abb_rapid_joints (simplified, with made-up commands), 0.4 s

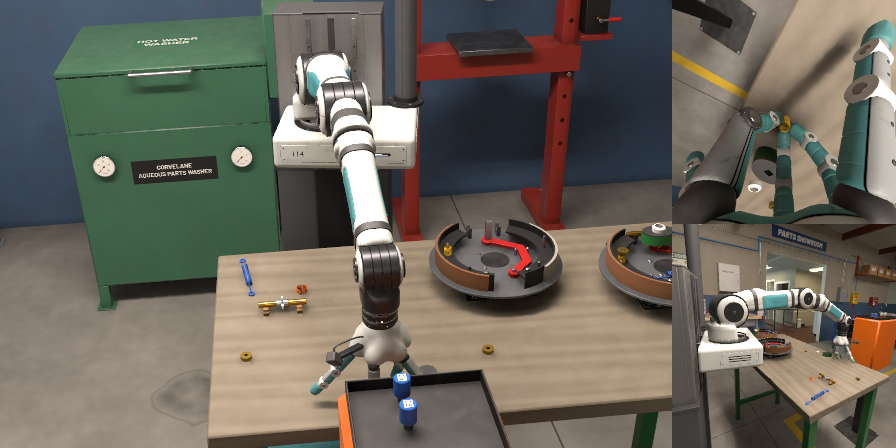R joints -14 74 39 0 67 -156, 779 177 20, 0 0 -100, -98 18 0, 11, tips 0 -14 147, 109 -35 133, 8 11 147, -7 10 147, -111 -36 130. Torso joints 722. Base. Camera 1966 267 1006, -87 -11 -48, -11 99 -4
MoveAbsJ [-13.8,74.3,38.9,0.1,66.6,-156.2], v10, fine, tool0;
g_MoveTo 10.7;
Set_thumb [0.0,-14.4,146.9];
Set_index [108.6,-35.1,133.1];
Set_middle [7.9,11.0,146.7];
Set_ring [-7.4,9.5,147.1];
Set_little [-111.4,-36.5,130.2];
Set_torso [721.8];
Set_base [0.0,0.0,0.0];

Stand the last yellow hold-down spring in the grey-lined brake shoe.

MoveAbsJ [-13.8,72.8,40.0,0.1,66.9,-156.1], v40, fine, tool0;
g_MoveTo 0.0;
Set_thumb [0.0,-5.2,141.6];
Set_index [101.4,-32.9,139.6];
Set_middle [3.9,5.1,142.3];
Set_ring [-1.6,2.9,141.7];
Set_little [-101.3,-32.9,138.7];
